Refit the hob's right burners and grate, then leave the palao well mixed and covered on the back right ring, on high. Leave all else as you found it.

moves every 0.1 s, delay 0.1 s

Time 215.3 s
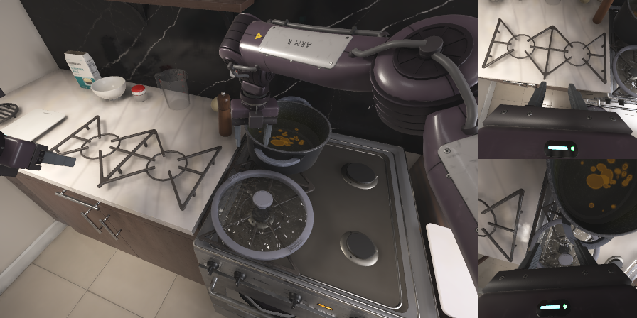C546 R505607367499600500600501509066e537528305 L398590336516581556596501471044e361555229 E500546

B517543542
B516539539
B513530531
B508518519
B504507508
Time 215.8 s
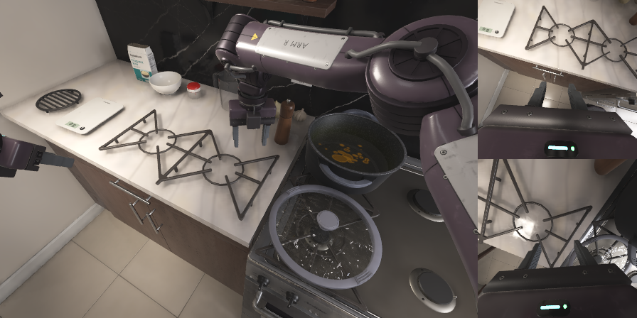C547 R507608366501600500600499509066e549527302 L401592335518581556596499471044e370555228 E500546

B508506509
B518513520
B529522532
B536528539
B537530541
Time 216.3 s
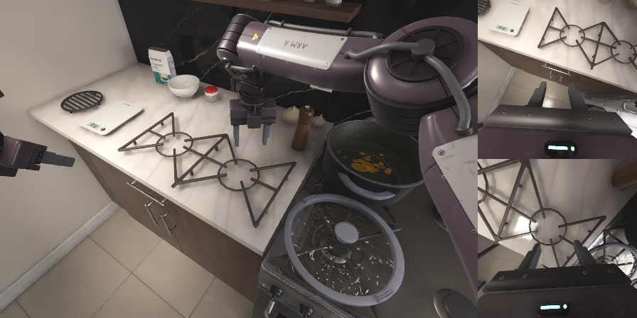C546 R505608367500600500600500509066e543528303 L398591336517581556596500471044e366555230 E500546

B534528538
B527521530
B517512519
hold
hold
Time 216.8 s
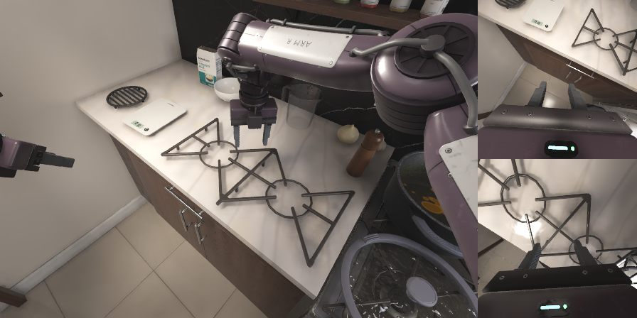C547 R507607366500600500600500509066e548527301 L401591334517581556596500470044e369555227 E500546

hold
hold
hold
hold
hold
